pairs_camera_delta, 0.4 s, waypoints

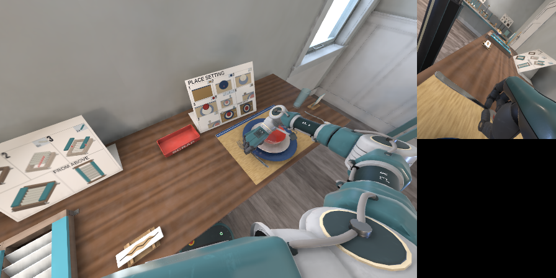R 198 67 692, -20 66 73, -82 30 -49, 0, tips 18 37 106, 19 54 107, 7 45 62, -10 43 56, -22 42 51. Base. Camera 666, -1 -58 -82

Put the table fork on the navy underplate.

position x=-1 y=+0 z=+0 rotation rx=+0.0 ry=+0.2 rz=-0.2 grip=+1 thumb thumb_x=+1 thumb_y=+5 thumb_z=-2 index index_x=+0 index_y=-3 index_z=-1 middle middle_x=+0 middle_y=+0 middle_z=+0 ring ring_x=+0 ring_y=+0 ring_z=+0 little little_x=+1 little_y=-1 little_z=+1 | base forward=+0 left=+2 turn_left=+0.3
